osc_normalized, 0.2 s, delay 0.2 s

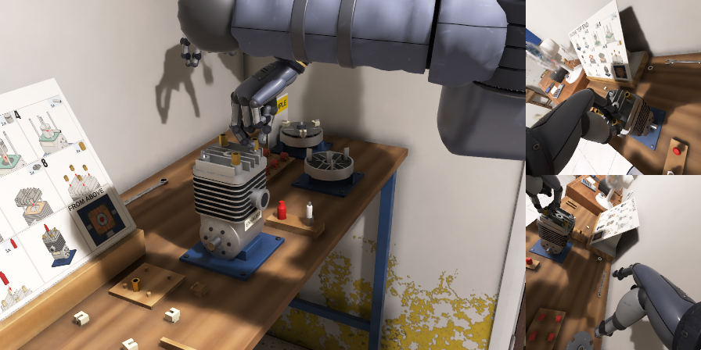R 600 -328 1092, 0 0 -100, 48 88 0, 96, tips 15 -12 123, 24 104 125, 7 106 125, -10 40 66, -21 39 59. L 429 -51 1019, 0 0 -100, -79 -61 0, 6, tips 16 -35 124, 24 -56 125, 6 -57 125, -9 -40 62, -21 -39 56. Base. Camera 176 841 1380, 24 -88 -42, -97 -25 -1

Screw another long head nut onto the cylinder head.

[0.000, 0.000, 0.000, 0.000, 0.000, 0.000, -1.00, 0.000, 0.000, 0.000, 0.000, 0.000, 0.000, 0.000, 0.000, 0.000, 0.000, 0.000, 0.000, 0.000, 0.000, 0.000, -0.007, 0.002, 0.000, 0.001, 0.002, -0.682, 1.00, 0.000, -0.017, -0.005, 0.000, 0.000, 0.000, 0.000, 0.000, 0.000, 0.000, 0.000, -0.006, -0.001, -0.007, -0.010, 0.000, 0.000, 0.000]
